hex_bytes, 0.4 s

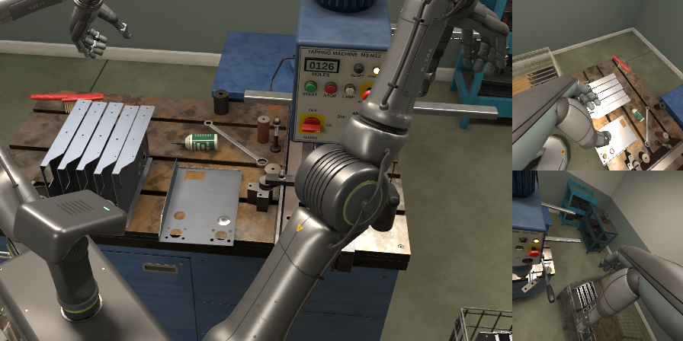R 327 523 841, 0 100 0, 77 0 63, 114, tips 18 -13 147, 25 124 148, 5 125 149, -15 125 145, -33 123 122. L -349 730 1327, 47 80 37, 88 -40 -26, 59, tips 18 -17 148, 25 -93 149, 5 -93 149, -15 -94 145, -33 -99 130. Camera 1400, 1 66 75, 100 -1 0

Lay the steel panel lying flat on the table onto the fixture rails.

7FD8058018008008000008008008008008008008008008008008008008008008006A688AB076EE6924B39188007E98017FF81780080080B8008007F780180182A803
